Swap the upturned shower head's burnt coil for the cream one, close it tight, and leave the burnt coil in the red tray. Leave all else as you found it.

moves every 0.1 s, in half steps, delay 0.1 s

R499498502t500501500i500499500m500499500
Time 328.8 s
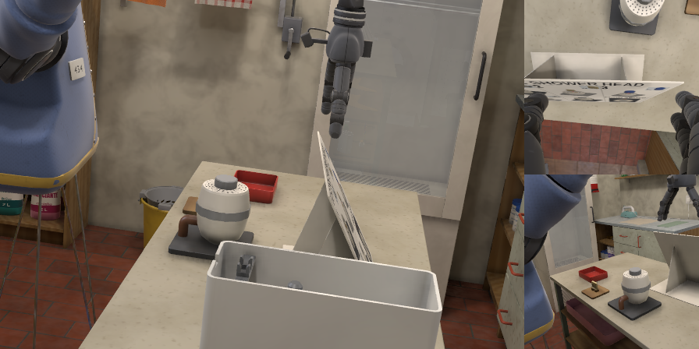C517 R545594662500600500507500600152t500408677i515590678m485590678e461488593

R491498505500504500500t500509500i500491500m500491500
R480500510498512501500t500512500i500488500m500488500
R467502514498522501500t500511499i500489499m500489499
R454506520500530500500t500508499i500490499m500490499
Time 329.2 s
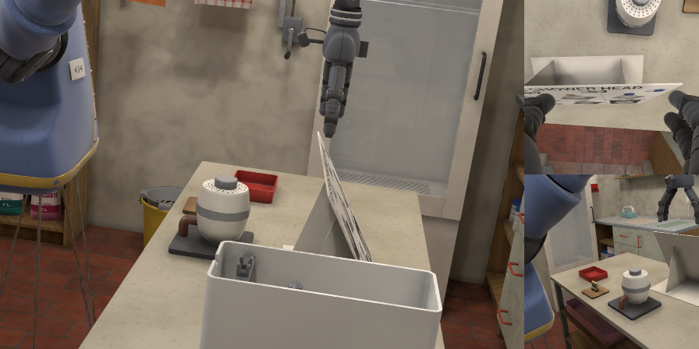C517 R543594663500600500513500599138t500419677i515579679m485579679e461488593

R448506522500534500500t500506500i500489500m500489500
R446508520500536500500t500506500i500488500m500488500e488508481
R448508522500536500500t500506500i500488500m500488500
R446506522500536500500t500507500i500488500m500488500
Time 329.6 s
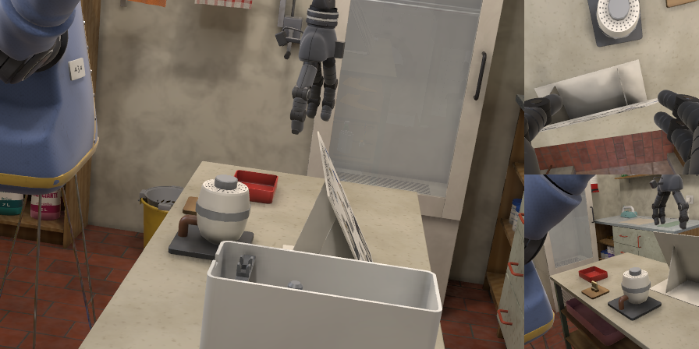C517 R532597667500600500538500592115t500427677i515565678m485565678e458489589

R446506522501536502500t500508500i500488500m500488500
R448506522501536502500t500509500i500488500m500488500
R448508522500536500500t500509500i500488500m500488500e492508486
R448508522502534499500t500509500i500488500m500488500e490506486
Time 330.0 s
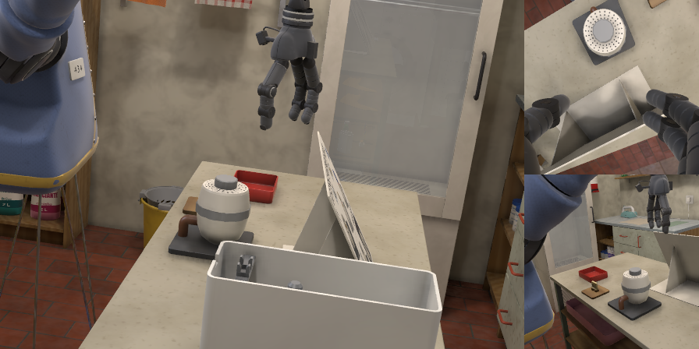C517 R521598671500600499562500578091t500437677i515551678m485551678e457491586

R446508522502534501500t500510500i500495500m500495500e492508486
R446510522501536502500t500510500i500495500m500495500
R449516524501536502500t500511500
R449522524500536500500t500501500i500499500m500499500
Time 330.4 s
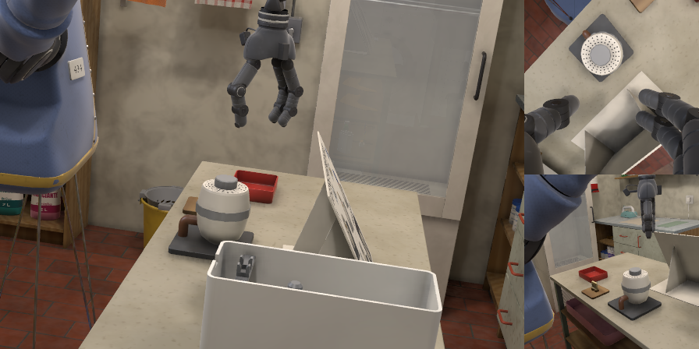C517 R509601675500600499581500559070t500449677i515542678m485542678e455491584

R448538522500534500500t500507499i500493499m500493499
R447556520501534502500t500504500i500499500m500499500e518526491
R459570516502528501500t500505500e523530493
R470578513502518501500
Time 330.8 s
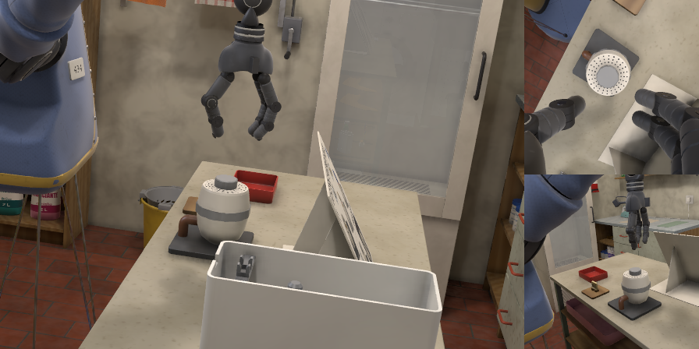C517 R499611680500600499593500536060t500456676i515538678m485538678e458494583

R483568507500510500500
R493550504500504500500t500501500i500501500m500501500
R495528504
hold
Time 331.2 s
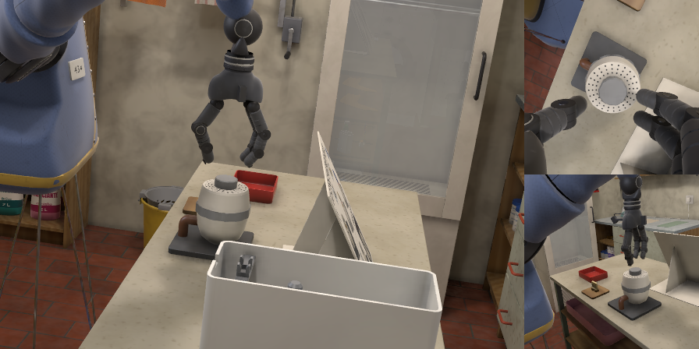C517 R496625681500600500596500530060t500458677i515540678m485540678e465501584

hold
hold
hold
hold
hold
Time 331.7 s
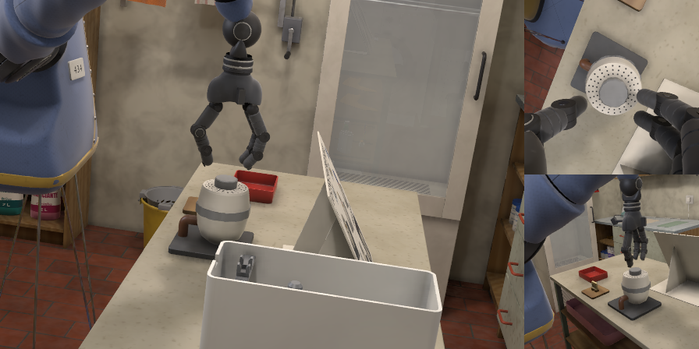C517 R496626681500600500595500530060t500458677i515540678m485540678e466502584

R499496502
R497496505
hold
hold
R499500502
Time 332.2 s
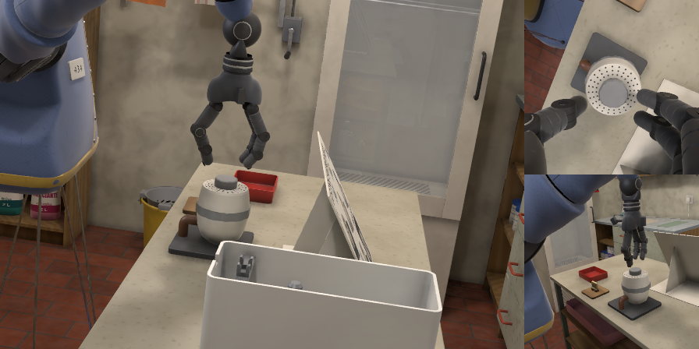C517 R496625681500600500595500530060t500458677i515540678m485540678e466502584

R501520504e510512499
R504540507t500504500i500496500m500496500e524522503
R504544505t500505500i500495500m500495500e526528503
R501536502t500505500i500495500m500495500e518526497
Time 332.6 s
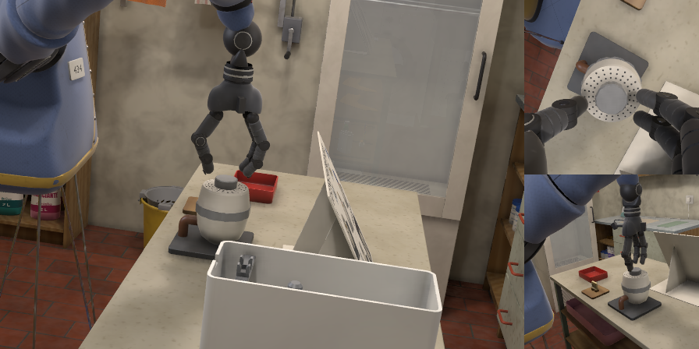C517 R497631682500600500595500530056t500460677i515539678m485539678e469504585

R496520501t500505500i500495500m500495500e508518493
R496506501t500505500i500495500m500495500
Rt500501500i500495500m500495500
Rt500499500i500495500m500495500
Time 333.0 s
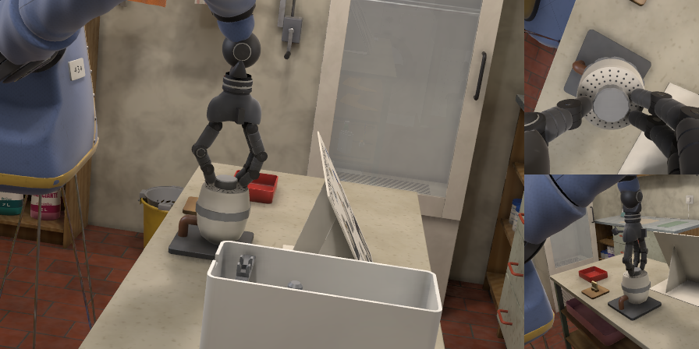C517 R497636681500600500595500530045t500465677i515532678m485532678e472507585

Ri500495500m500495500
Ri500495500m500495500
R499498502i500499500m500495500
Rt500506499i500496499m500497499
Rt500518495i500489496m500489496
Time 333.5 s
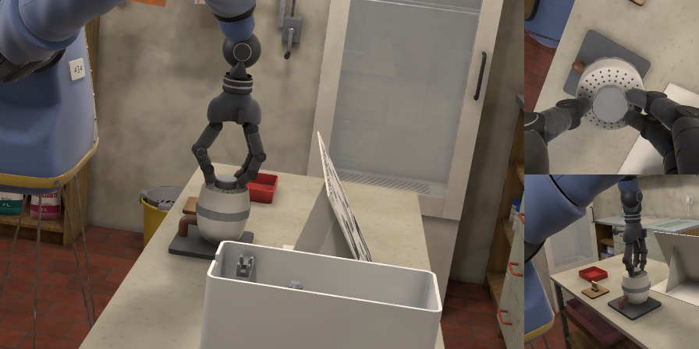C517 R497636682500600500595500530040t500464677i515528678m485527678e472507585

Rt500527491i500481493m500482493
R499498502500498500500t500528490i500479493m500480493
R499496502500488500500t500528490i500479493m500479493
R499496502500476500500
R499496502500458500500
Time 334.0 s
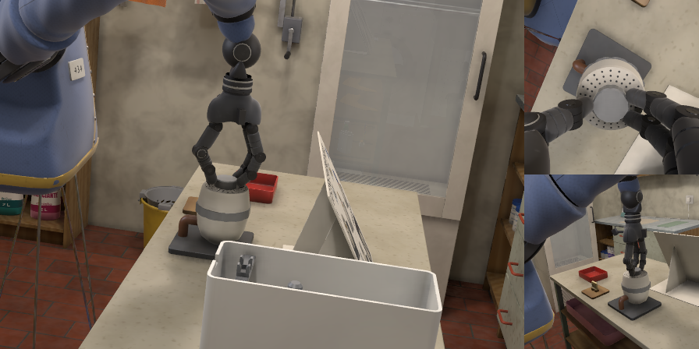C517 R497636682500600500594500535037t500467676i515527677m485526677e472507585

R499496502500440500500e497498497
R499496502500422500500
R499496502500410500500e495498497
R499496502500406500500t500527491m500480494
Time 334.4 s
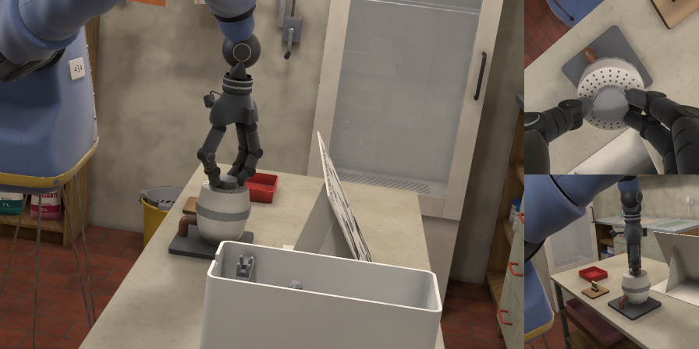C517 R497636682500600500566500575037t500466676i515526677m485526677e472506585

R499496502500406500500t500526491i500480494m500481494
R499496502500406500500t500528490i500479493m500479493e497500497
R499496502500406500500
R499496502500406500500e496498499
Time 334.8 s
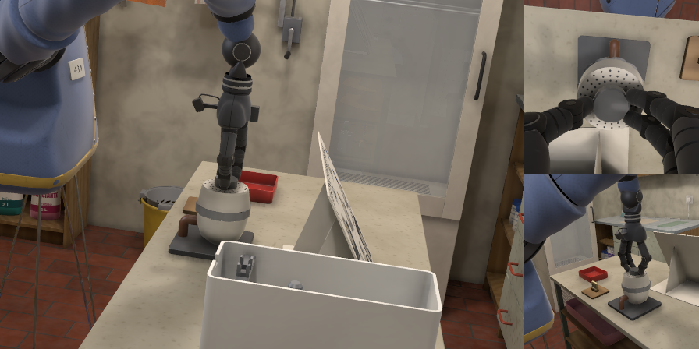C517 R497636682500600500501500600037t500467676i515527678m485526678e471506586

R501496502500406500500
R501496502500406500500
R501496502500408500500e498498499
R501496502499408498500
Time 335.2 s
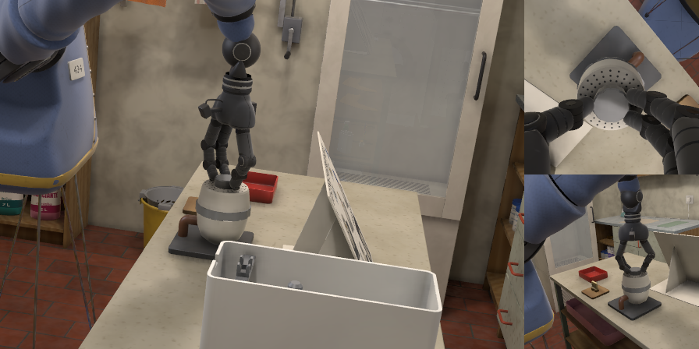C517 R496636682499600501436499577037t500467676i515527678m485526678e471506585

R501496502499406498500e496498499
R501496502498406501500
R501496502498408501500e499500498
R501496502500406500500
